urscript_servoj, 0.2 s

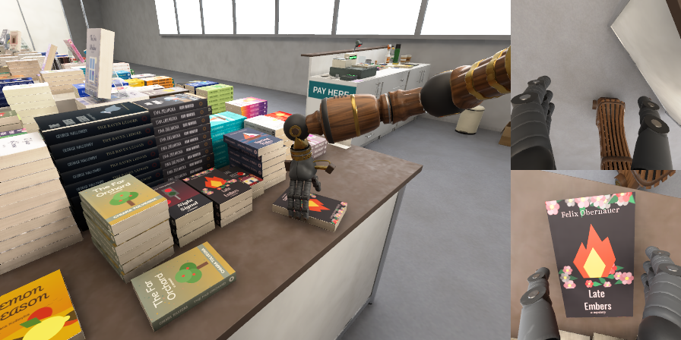R joints -11 64 76 69 -85 -74, 334 -646 39, -20 7 -98, 49 87 -4, 126, tips 0 -81 142, 23 79 144, 0 79 144, -23 79 144. L joints 48 0 54 0 -103 90, 699 237 131, 0 0 -100, 0 -100 0, 126, tips 0 76 145, 23 -74 147, 0 -74 147, -23 -74 147. Torso joints 872. Camera 463 63 510, 4 -89 -46, -100 -4 -1
servoj([-0.1907, 1.1253, 1.3239, 1.2054, -1.4917, -1.2926]) # right
rq_move(0) # right
set_thumb([0.000, -0.081, 0.142]) # right
set_index([0.023, 0.079, 0.144]) # right
set_middle([0.000, 0.079, 0.144]) # right
set_ring([-0.023, 0.079, 0.144]) # right
servoj([0.8439, -0.0001, 0.9491, -0.0002, -1.7933, 1.5710]) # left
rq_move(0) # left
set_thumb([0.000, 0.076, 0.145]) # left
set_index([0.023, -0.074, 0.147]) # left
set_middle([0.000, -0.074, 0.147]) # left
set_ring([-0.023, -0.074, 0.147]) # left
set_torso([0.872])

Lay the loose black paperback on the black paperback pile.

servoj([-0.1589, 1.0768, 1.2913, 1.1496, -1.4967, -1.3150]) # right
set_index([0.023, 0.080, 0.143]) # right
servoj([0.8430, 0.0002, 0.9507, 0.0002, -1.7939, 1.5708]) # left
